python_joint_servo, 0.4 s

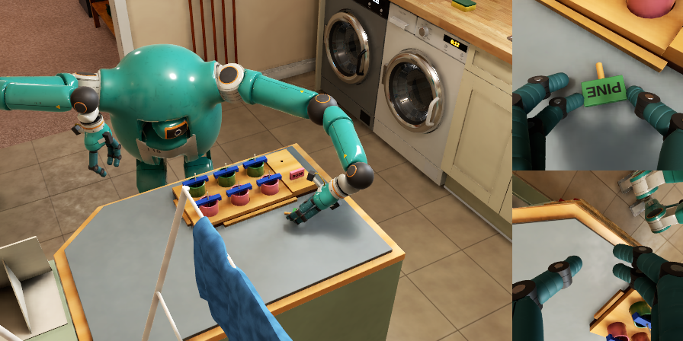R joints 140 80 -83 126 121 -87 -74, 379 -154 149, -7 6 -100, -86 50 9, 31, tips 0 -25 146, 12 24 147, -12 23 147. L joints 94 79 -65 55 -47 103 144, 529 381 38, -28 -62 -73, -82 55 -16, 51, tips 0 39 146, 12 -37 146, -12 -22 147. Torso joints 338. Base. Camera 1677 145 1120, -78 8 -62, 12 99 -2
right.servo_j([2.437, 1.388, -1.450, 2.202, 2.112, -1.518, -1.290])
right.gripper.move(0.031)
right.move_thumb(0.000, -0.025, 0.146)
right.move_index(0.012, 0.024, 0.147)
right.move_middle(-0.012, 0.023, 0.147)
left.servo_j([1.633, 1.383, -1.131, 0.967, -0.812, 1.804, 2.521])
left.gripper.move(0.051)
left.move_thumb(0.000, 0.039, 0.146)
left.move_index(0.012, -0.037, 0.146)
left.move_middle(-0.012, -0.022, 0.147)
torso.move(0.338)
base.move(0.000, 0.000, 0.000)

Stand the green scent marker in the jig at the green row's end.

right.gripper.move(0.032)
right.move_middle(-0.012, 0.024, 0.147)
left.servo_j([1.686, 1.401, -1.070, 0.994, -0.860, 1.909, 2.201])
left.gripper.move(0.037)
left.move_thumb(0.000, 0.036, 0.146)
left.move_middle(-0.012, -0.014, 0.145)
